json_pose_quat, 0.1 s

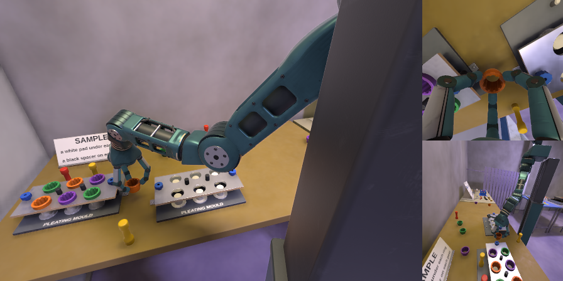R 200 527 72, 0 0 -100, -60 -80 0, 43, tips 0 -30 152, 25 15 152, -26 15 152. Base. Camera -251 159 511, 85 18 -49, 19 -98 -3
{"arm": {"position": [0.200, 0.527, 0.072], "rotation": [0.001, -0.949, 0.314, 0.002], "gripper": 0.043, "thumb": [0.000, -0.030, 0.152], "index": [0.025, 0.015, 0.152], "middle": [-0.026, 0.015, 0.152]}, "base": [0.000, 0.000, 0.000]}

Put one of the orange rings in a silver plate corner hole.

{"arm": {"position": [0.198, 0.486, 0.119], "rotation": [0.002, -0.935, 0.354, 0.003], "gripper": 0.028, "thumb": [0.000, -0.018, 0.147], "index": [0.010, 0.006, 0.146], "middle": [-0.010, 0.006, 0.145]}}
